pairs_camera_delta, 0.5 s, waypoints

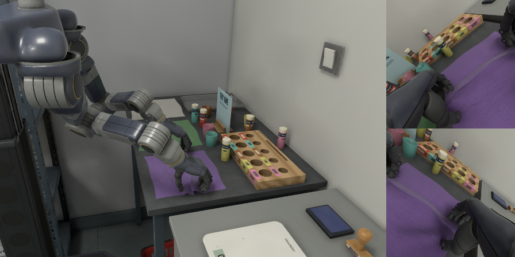R -7 177 950, -4 85 52, 94 -15 31, 48, tips 15 15 124, 20 76 125, 4 80 126, -13 76 122, -27 78 110. L -63 92 1121, 0 92 39, -98 8 -19, 48, tips 15 -14 124, 21 -76 125, 4 -77 125, -12 -75 122, -28 -77 109. Base. Camera 1451, 3 -90 -44

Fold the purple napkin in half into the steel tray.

R: position x=+0 y=+2 z=+0 rotation rx=-0.1 ry=+0.0 rz=+0.2 grip=-22 thumb thumb_x=+1 thumb_y=+13 thumb_z=-2 index index_x=+0 index_y=-10 index_z=-1 middle middle_x=+0 middle_y=-10 middle_z=-1 ring ring_x=+0 ring_y=-10 ring_z=+0 little little_x=+0 little_y=-10 little_z=+0 | L: position x=+2 y=+1 z=+1 rotation rx=+0.1 ry=+0.1 rz=-0.2 grip=-23 thumb thumb_x=+1 thumb_y=-14 thumb_z=-1 index index_x=+0 index_y=+9 index_z=+0 middle middle_x=+0 middle_y=+8 middle_z=+0 ring ring_x=+0 ring_y=+9 ring_z=+0 little little_x=+0 little_y=+9 little_z=+0 | base forward=+0 left=+0 turn_left=+0.0
